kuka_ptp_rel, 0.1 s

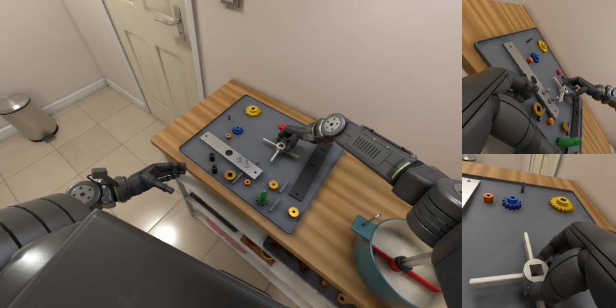R joints 69 12 -91 51 114 -40 -16, 588 52 30, -31 31 -90, 70 71 0, 13, tips 13 21 105, 12 58 105, 6 37 56, -8 34 51, -17 33 46. L joints -43 13 37 129 103 -59 31, 299 266 126, 29 -96 -3, -89 -29 36, 81, tips 13 10 103, 18 -89 104, 3 -90 105, -11 -90 102, -24 -88 86. Torso joints 776. Base. Camera 120 31 587, 54 24 -81, 41 -91 0

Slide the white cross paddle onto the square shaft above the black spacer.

R: PTP_REL {A1 2.70, A2 2.18, A3 -1.09, A4 5.35, A5 -1.19, A6 0.06, A7 4.23}
R: GRIP(0.3)
